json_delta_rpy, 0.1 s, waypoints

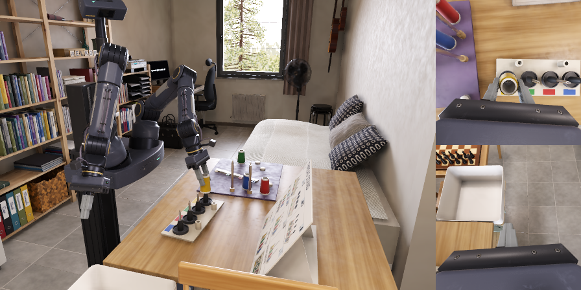R 227 -543 955, 6 -53 -85, -99 -10 0, 0. L 494 -147 932, 33 -5 -94, -17 -99 -1, 39. Base. Camera 865 -1249 1465, -26 91 -31, 96 28 0

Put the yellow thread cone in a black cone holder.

{"right": {"position": {"x": 0.0, "y": 0.2, "z": 0.2}, "rotation": {"roll": 0.2, "pitch": -0.2, "yaw": 0.3}}, "left": {"position": {"x": 0.0, "y": 0.0, "z": -46.0}, "rotation": {"roll": -0.1, "pitch": -0.2, "yaw": -0.4}, "grip": 0.24}, "base": {"forward": 0.0, "left": 0.9, "turn_left": 0.0}}
